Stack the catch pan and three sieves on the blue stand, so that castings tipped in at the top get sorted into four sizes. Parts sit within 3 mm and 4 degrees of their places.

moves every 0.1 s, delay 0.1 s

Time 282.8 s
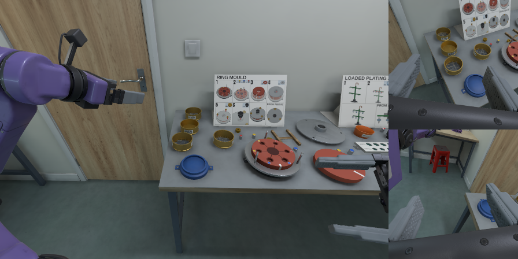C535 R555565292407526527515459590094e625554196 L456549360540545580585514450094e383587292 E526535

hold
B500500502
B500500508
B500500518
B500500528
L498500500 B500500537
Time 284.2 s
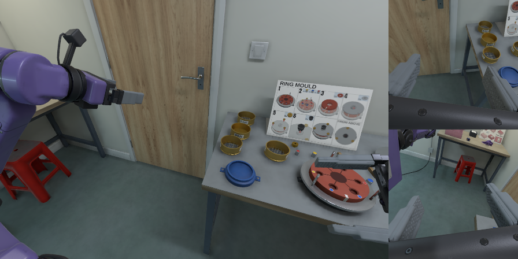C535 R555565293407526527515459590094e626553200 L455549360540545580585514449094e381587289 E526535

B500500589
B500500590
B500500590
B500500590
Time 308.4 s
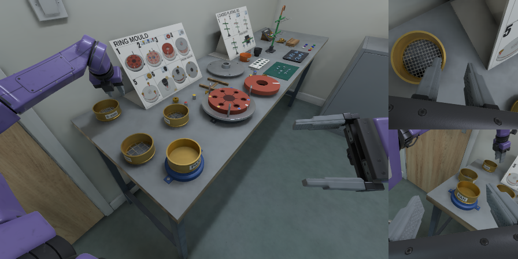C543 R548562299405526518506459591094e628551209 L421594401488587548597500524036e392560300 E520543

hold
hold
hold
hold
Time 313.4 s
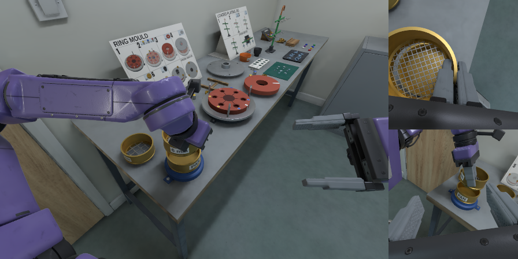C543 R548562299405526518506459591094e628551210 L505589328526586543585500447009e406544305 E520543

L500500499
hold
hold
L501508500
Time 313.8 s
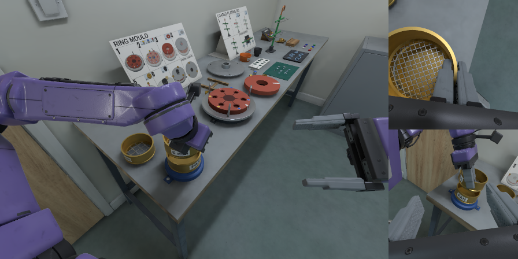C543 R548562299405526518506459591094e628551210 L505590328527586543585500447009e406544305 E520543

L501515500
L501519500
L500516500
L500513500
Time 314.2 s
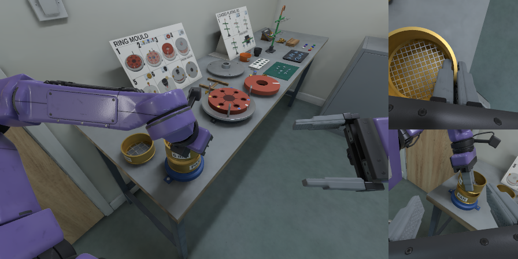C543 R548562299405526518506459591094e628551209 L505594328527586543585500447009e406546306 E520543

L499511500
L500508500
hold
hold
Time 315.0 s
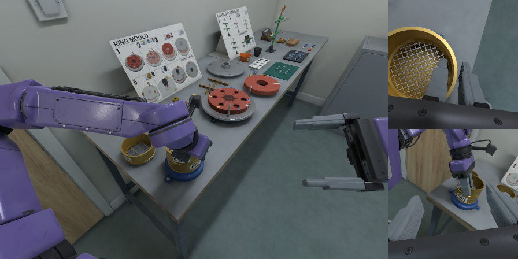C543 R548562299405526518506459591094e628551210 L505598328527586543585500447035e406547307 E520543

hold
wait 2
L500488500
L499475501
L497458506
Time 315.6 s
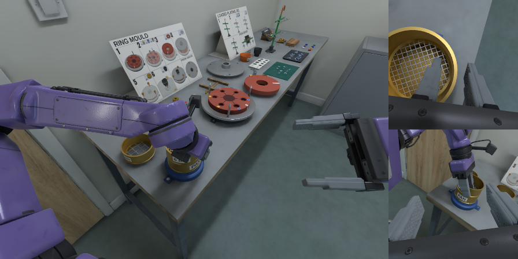C543 R548562298405526518506459591094e628551209 L505595328527586543585500447036e406546306 E520543

L493450514
L485454530500498500500
L477466545500495500500
L471482557500492500500
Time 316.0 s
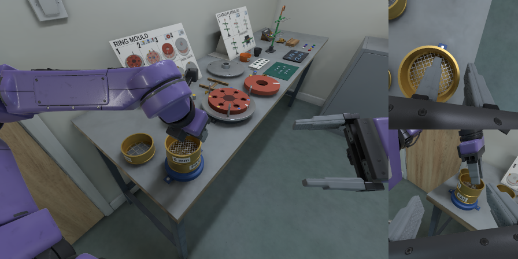C543 R548562299405526518506458591094e628551210 L501581335526586543586500449036e404544304 E520543

L468492563500491500500
L467498566500491501500
L467500566500491501500
L466501567500490501500
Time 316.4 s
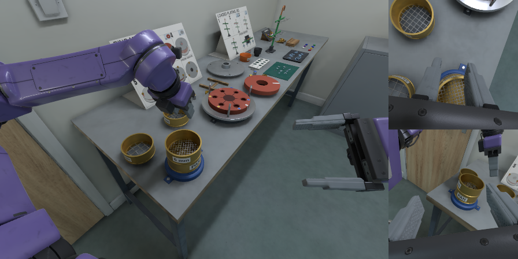C543 R548562299405526518506459591094e628551210 L491579355522587545590499457036e402547303 E520543

L466501566501490500500
L466501566501490500500
L466501566501490500500
L468507565500491501500
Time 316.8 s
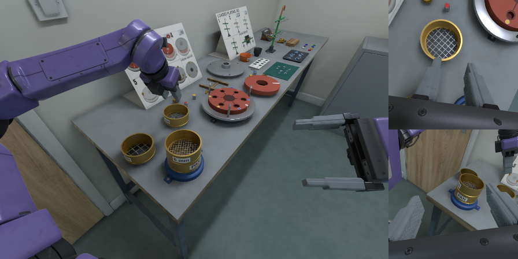C543 R548562299405526518506459591094e628551210 L481579376517587547594499467036e403549305 E520543

L470515561500492501500
L476532548
L483544534
L491546518
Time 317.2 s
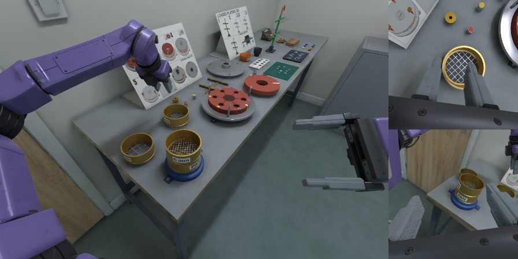C543 R548562298405526518506459591094e628551209 L472586393513587547596500473036e405552309 E520543

L496539508
L499524502
L501512500
hold
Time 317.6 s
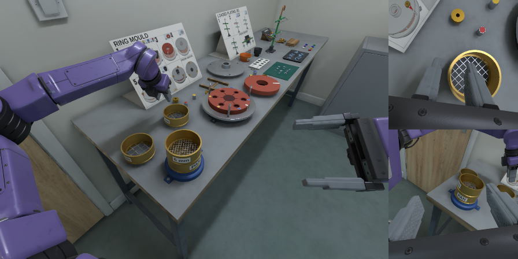C543 R548562299405526518506459591094e628551209 L471596395513587548596500473036e404556310 E520543

hold
hold
L500508499
L500516499
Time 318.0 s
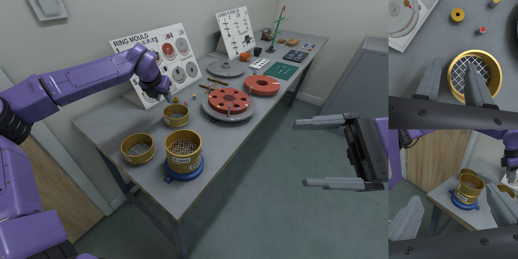C543 R548562299405526518506459591094e628551210 L471597395513587548596500473036e404556310 E520543

L499525499
L499529499
L500529499
L500527499
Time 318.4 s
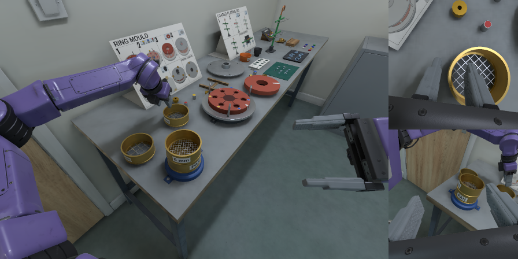C543 R548562299405526518506459591094e628551210 L471605394513587548596500473036e403559310 E520543

L501524499e499503500
L500520500
L500514500
hold
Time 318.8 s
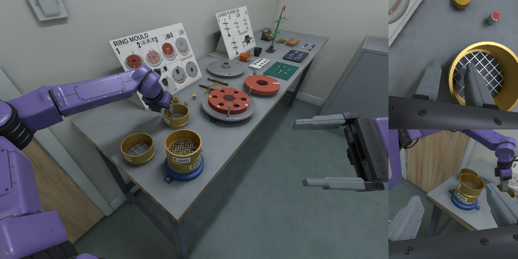C543 R548562299405526518506459591094e628551210 L471612394513587548596500473036e403560311 E520543

hold
L500501500500500500464
L500500500
hold
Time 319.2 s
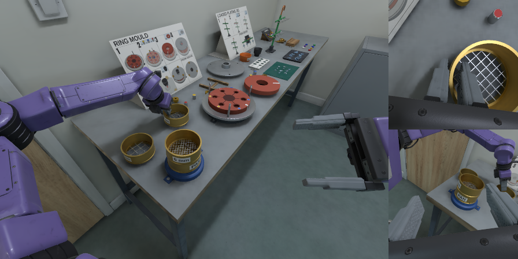C543 R548562299405526518506459591094e628551210 L471613394513587548596500473009e403560311 E520543

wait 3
L500488500501501500500
L500475500501502500500
L501456500501504500500
L501441498500506499500
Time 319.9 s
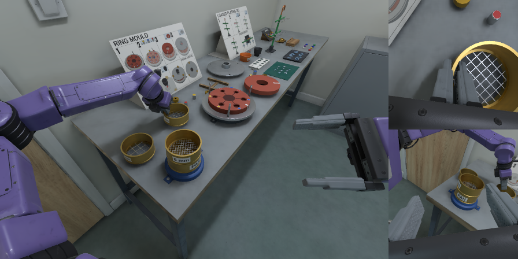C543 R548562298405526518506459591094e628551209 L471609394513587548596500472009e403558310 E520543

L502432495500507499500
L503429489500507499500e503476492
L505434478500507500500
L509442464500507500500
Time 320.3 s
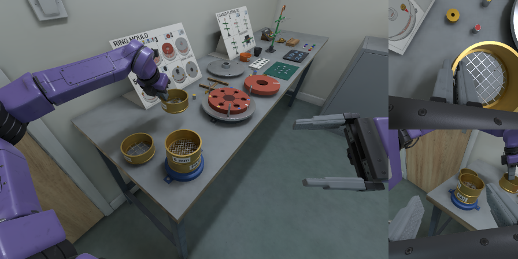C543 R548562298405526518506459591094e628551209 L472589393518587547594500465009e403552307 E520543

L512456450500507500500
L514470439499507500500
L515483432499507500500
L516493429499507500500
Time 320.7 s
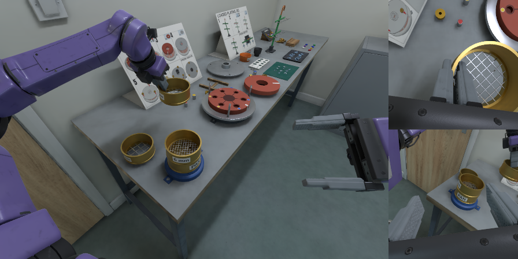C543 R548562299405526518506459591094e628551210 L475575380521586546591500459009e400549304 E520543

L516498428499507500500
L516501428499507500500
L515504431499506500500
L514509437499505500500
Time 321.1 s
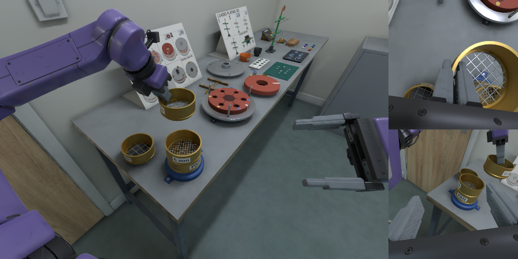C543 R548562299405526518506459591094e628551210 L481574355524586544587500451009e394550297 E520543

L510515454499504500500
L506521472
L503517487
L501511495
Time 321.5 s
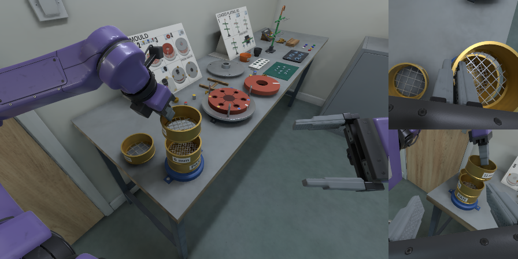C543 R548562299405526518506459591094e628551210 L484578341526587543585501447009e391553296 E520543

L501504498500500499500
L500501499
hold
hold
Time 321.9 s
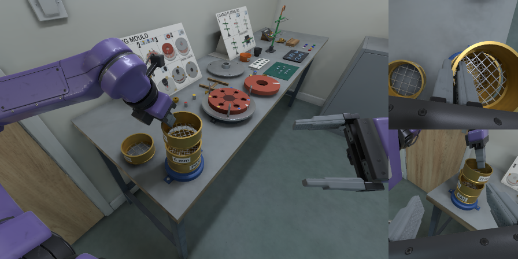C543 R548562299405526518506459591094e628551210 L484580340526587542585500447009e391553296 E520543

L500507500
L500514501
L500518500
L500516501
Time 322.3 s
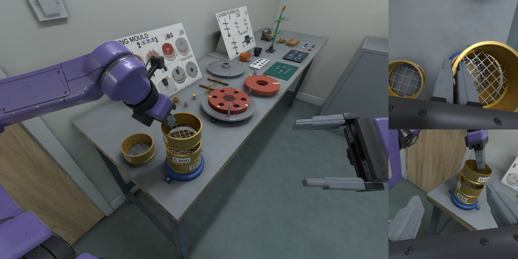C543 R548562299405526518506459591094e628551210 L484583341526587542585500447009e391555296 E520543

L500513500
L500511500
L500508499
hold
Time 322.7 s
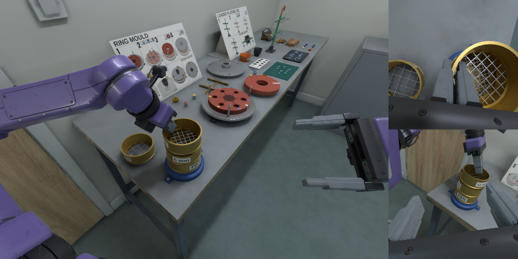C543 R548562299405526518506459591094e628551210 L484587341526587542585500447009e390556296 E520543

hold
hold
L500502500500500500527
hold
hold
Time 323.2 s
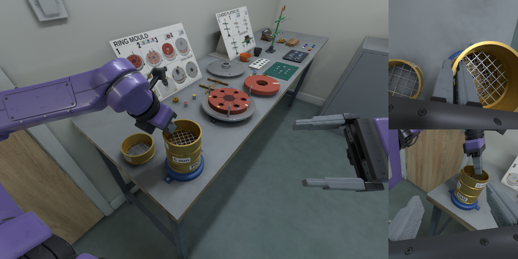C543 R548562299405526518506459591094e628551210 L484588341526587542585500448032e390556296 E520543

hold
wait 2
L500488500
L499475500
L494458502
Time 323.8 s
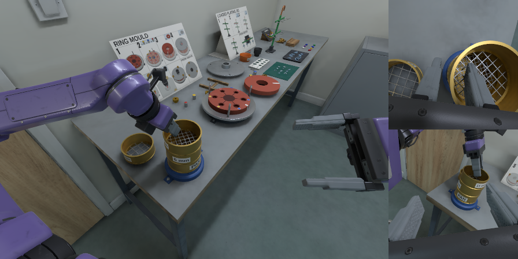C543 R548562299405526518506459591094e628551210 L484587341526587542585500448036e390555296 E520543

L485450503
L467454508500496501500
L450466511499493501500
L437482515498489501500
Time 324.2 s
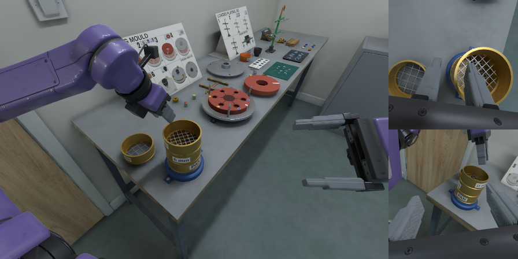C543 R548562299405526518506459591094e628551210 L478572342526587543586500449036e388554293 E520543

L430494516497488501500
L429504517497487502500
L431513516497488502500
L444530514498491502500
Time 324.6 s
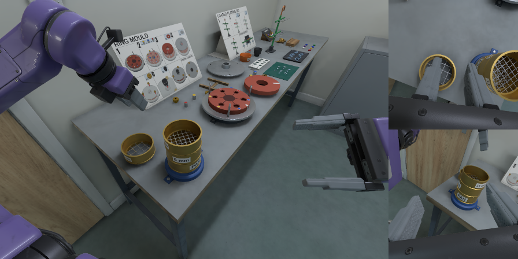C543 R548562299405526518506459591094e628551210 L457570347520588543591499460036e382565287 E520543

L458546510
L476559506499497501500
L489563502
L497554500
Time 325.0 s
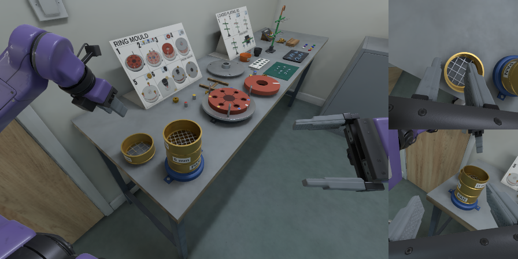C543 R548562299405526518506459591094e628551209 L444583350517589543594499465036e378580282 E520543

L500541499
L500525499
hold
hold
